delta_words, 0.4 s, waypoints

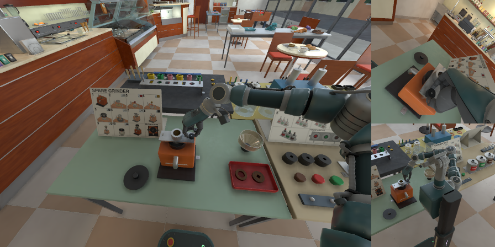R 27 434 347, 1 100 -1, -100 1 -8, 9, tips 15 30 124, 16 64 125, 6 45 63, -10 42 57, -22 41 51. Base. Head 6 46. Camera 635, 0 72 69, 100 0 0

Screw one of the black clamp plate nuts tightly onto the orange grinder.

R up 1 away 1 cw 29 close 9t502519494i502482494m500501499r500500500l500501499 B500500500
